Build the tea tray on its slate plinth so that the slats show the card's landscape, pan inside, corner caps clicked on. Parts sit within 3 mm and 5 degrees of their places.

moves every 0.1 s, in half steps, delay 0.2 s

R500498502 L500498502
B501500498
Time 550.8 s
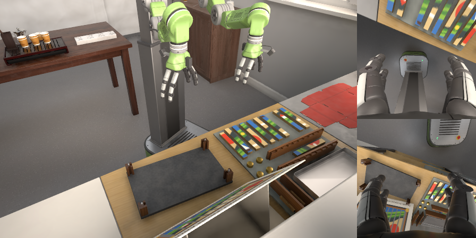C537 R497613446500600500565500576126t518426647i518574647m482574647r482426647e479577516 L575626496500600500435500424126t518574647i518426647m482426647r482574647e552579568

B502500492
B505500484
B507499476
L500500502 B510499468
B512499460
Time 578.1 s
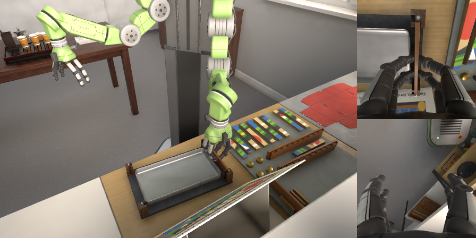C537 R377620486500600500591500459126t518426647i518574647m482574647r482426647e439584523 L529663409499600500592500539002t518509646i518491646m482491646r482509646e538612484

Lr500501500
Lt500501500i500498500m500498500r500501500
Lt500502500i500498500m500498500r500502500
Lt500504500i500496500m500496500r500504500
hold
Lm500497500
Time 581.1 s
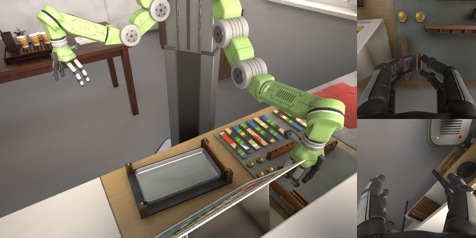C537 R378620486500600500591500459126t518426647i518574647m482574647r482426647e439584523 L590655371499600502590500544016t518516647i518484647m482484647r482515646e559595441

L461516476
L462506482498498498500
L478500490
L491500497
hold
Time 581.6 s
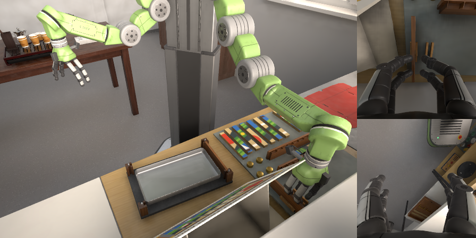C537 R377620486500600500591500459126t518426647i518574647m482574647r482426647e439584523 L587659361500600500589500545016t518516647i518484647m482484647r482515646e559590433

hold
L500510502
L498524502500502500500
L496528503
L498522502
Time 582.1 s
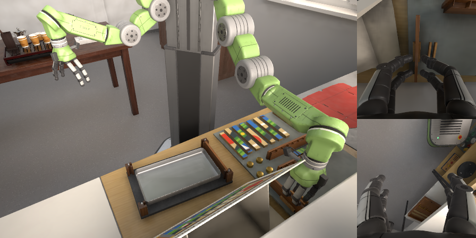C537 R378620486500600500591500459126t518426647i518574647m482574647r482426647e439584523 L586661360500600500589500545016t518516647i518484647m482484647r482515646e559590433

L500512502
L500502502
hold
L499498504t500497500i500503500m500503500r500498500
Lt500495500i500505500m500505500r500495500
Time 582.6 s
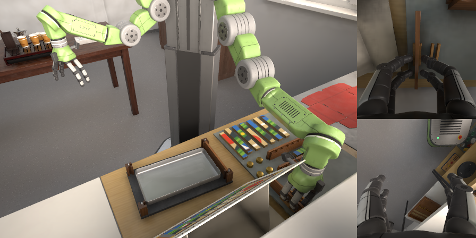C537 R378620486500600500591500459126t518426647i518574647m482574647r482426647e439584523 L586666360500600500590500544016t518516647i518484647m482484647r482515646e559590432

Lt500495500i500505500m500505500
Lt500495500i500506500m500505500r500495500
Lt500495500i500506500m500505500r500495500
Lt500499499i500502499m500502499r500498499
Lt500493496i500511494m500511495r500490495
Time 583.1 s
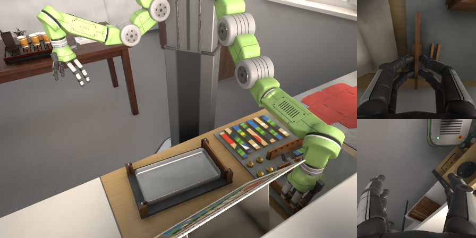C537 R377620486500600500591500459126t518426647i518574647m482574647r482426647e439584523 L586666361500600500590500544006t518511647i518489647m482489647r482511647e559590432

Lt500487493i500520489m500520490r500481490
Lt500483491i500524487m500524487r500476487
Lr500477488
Lt500484492
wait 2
L503478504
L512458508
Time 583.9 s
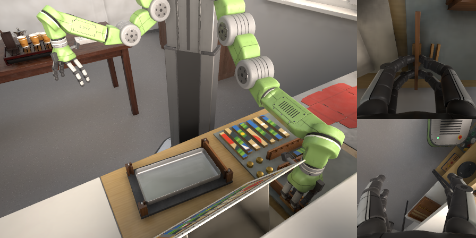C537 R378620486500600500591500459126t518426647i518574647m482574647r482426647e439584523 L586666361500600500590500544002t518509646i518491646m482491646r482509646e559590432

L532456521
L544464531
L532452529
L505440528
L476454549
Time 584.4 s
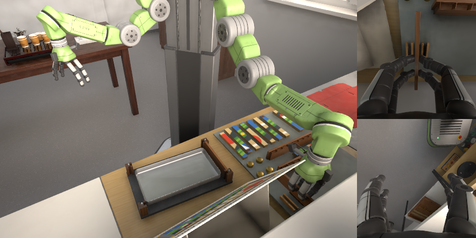C537 R377620486500600500591500459126t518426647i518574647m482574647r482426647e439584523 L592658364500600500590500544002t518509646i518491646m482491646r482509646e561592435

L453476577
L442492594
L440496596502502500500
L433498589
L423500581
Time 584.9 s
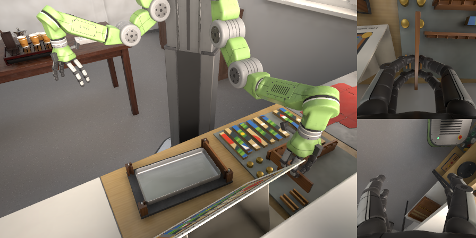C537 R377620486500600500591500459126t518426647i518574647m482574647r482426647e439584523 L585649379500600499590500544002t518509646i518491646m482491646r482509646e555600450

L413500568
L402500556502502502500
L395500539
L391500526502502502500
L390500510
